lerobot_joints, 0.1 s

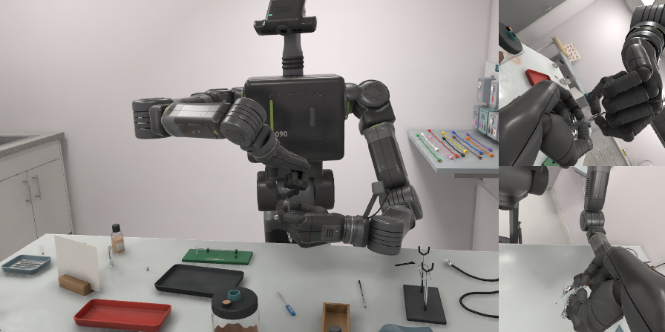R joints 93 25 -89 76 132 -83 -79, 438 -38 189, -4 6 -100, -62 78 7, 0, tips 17 37 105, 19 54 108, 7 45 63, -10 42 56, -22 42 51. L joints 33 10 -27 74 117 -72 15, 433 -49 173, -67 -72 18, -73 68 0, 0, tips 18 -35 106, 19 -54 108, 7 -45 63, -10 -43 56, -22 -42 51. Torso joints 369. Base. Camera 1378 -68 502, -97 -5 -24, -4 100 -4
{"right_j1.pos": 92.7, "right_j2.pos": 25.2, "right_j3.pos": -89.1, "right_j4.pos": 76.4, "right_j5.pos": 131.7, "right_j6.pos": -83.3, "right_j7.pos": -78.9, "right_grip.pos": 0, "right_thumb_x.pos": 17.2, "right_thumb_y.pos": 36.9, "right_thumb_z.pos": 105.2, "right_index_x.pos": 18.8, "right_index_y.pos": 54.2, "right_index_z.pos": 107.8, "right_middle_x.pos": 6.5, "right_middle_y.pos": 45.0, "right_middle_z.pos": 62.9, "right_ring_x.pos": -9.9, "right_ring_y.pos": 42.1, "right_ring_z.pos": 56.0, "right_little_x.pos": -21.8, "right_little_y.pos": 41.8, "right_little_z.pos": 50.5, "left_j1.pos": 33.3, "left_j2.pos": 9.9, "left_j3.pos": -26.8, "left_j4.pos": 74.3, "left_j5.pos": 117.5, "left_j6.pos": -71.5, "left_j7.pos": 14.5, "left_grip.pos": 0, "left_thumb_x.pos": 18.1, "left_thumb_y.pos": -34.8, "left_thumb_z.pos": 106.3, "left_index_x.pos": 18.8, "left_index_y.pos": -54.5, "left_index_z.pos": 107.8, "left_middle_x.pos": 6.6, "left_middle_y.pos": -45.3, "left_middle_z.pos": 62.9, "left_ring_x.pos": -10.0, "left_ring_y.pos": -42.7, "left_ring_z.pos": 55.9, "left_little_x.pos": -22.0, "left_little_y.pos": -41.6, "left_little_z.pos": 50.5, "t1.pos": 369.0, "forward.pos": 0.0, "left.pos": 0.0, "turn_left.pos": 0.0}

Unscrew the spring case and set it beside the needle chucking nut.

{"right_j1.pos": 92.8, "right_j2.pos": 18.6, "right_j3.pos": -89.6, "right_j4.pos": 68.1, "right_j5.pos": 132.5, "right_j6.pos": -95.8, "right_j7.pos": -94.1, "right_grip.pos": 1, "right_thumb_x.pos": 18.9, "right_thumb_y.pos": 46.5, "right_thumb_z.pos": 100.0, "right_index_x.pos": 21.7, "right_index_y.pos": 43.1, "right_index_z.pos": 100.6, "right_middle_x.pos": 6.5, "right_middle_y.pos": 44.3, "right_middle_z.pos": 62.6, "right_ring_x.pos": -10.4, "right_ring_y.pos": 41.6, "right_ring_z.pos": 56.6, "right_little_x.pos": -21.3, "right_little_y.pos": 41.4, "right_little_z.pos": 50.7, "left_j1.pos": 33.3, "left_j2.pos": 9.9, "left_j3.pos": -26.8, "left_j4.pos": 74.0, "left_j5.pos": 117.6, "left_j6.pos": -71.7, "left_j7.pos": 14.4, "left_grip.pos": 0, "left_thumb_x.pos": 20.6, "left_thumb_y.pos": -54.9, "left_thumb_z.pos": 94.2, "left_index_x.pos": 24.1, "left_index_y.pos": -33.5, "left_index_z.pos": 89.8, "left_middle_x.pos": 6.6, "left_middle_y.pos": -45.4, "left_middle_z.pos": 63.0, "left_ring_x.pos": -10.5, "left_ring_y.pos": -42.2, "left_ring_z.pos": 56.5, "left_little_x.pos": -21.5, "left_little_y.pos": -41.6, "left_little_z.pos": 50.9, "t1.pos": 369.9, "forward.pos": 0.0, "left.pos": 0.0, "turn_left.pos": 0.0}
